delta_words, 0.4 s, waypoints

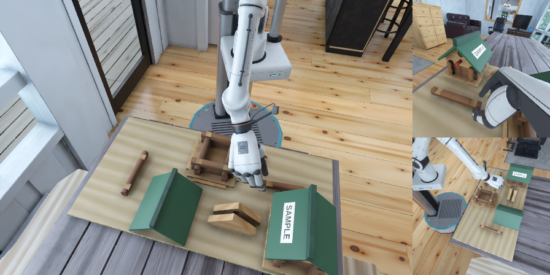R 201 817 483, 44 89 -9, -22 0 -98, 22, tips 21 36 176, 21 97 178, 9 62 102, -14 57 88, -31 57 81. Base. Camera 872, 0 77 64, 100 0 0

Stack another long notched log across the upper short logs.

R right 9 up 29 near 2 tipnear 1 ccw 1 tipleft 13 open 1t500499500i500500500m500500503r500500504l500500502 B500500500
